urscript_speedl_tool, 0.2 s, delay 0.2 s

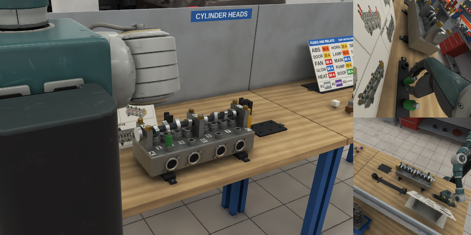R -289 587 972, -1 100 0, 100 1 7, 25, tips 15 26 125, 24 65 126, 6 66 126, -10 40 66, -22 39 59. Base. Camera 640, 1 42 91, 100 -3 0

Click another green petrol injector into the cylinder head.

speedl(in_tool([0.000, 0.000, 0.000, 0.00, 0.00, 0.00]), a=5)
rq_move(255)
set_thumb([0.000, 0.001, -0.002])
set_index([0.000, -0.010, 0.000])
set_middle([0.000, -0.018, -0.002])
set_ring([0.000, 0.000, 0.000])
set_little([0.000, 0.000, 0.000])
set_base([0.000, 0.000, 0.00])
